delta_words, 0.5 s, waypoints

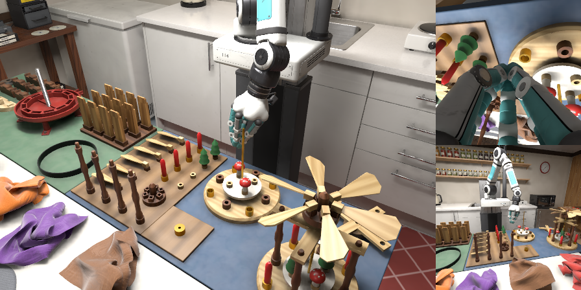R 48 560 829, -31 95 -5, -13 -10 -99, 3, tips 0 -10 149, 9 -4 152, 6 7 151, -5 6 151, -10 -4 150. Base. Camera 1509, -1 57 82, 100 2 0

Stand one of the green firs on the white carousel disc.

R left 48 up 12 away 4 tipaway 0 open 33t500485498i515496495m509513495r490513495l485497496
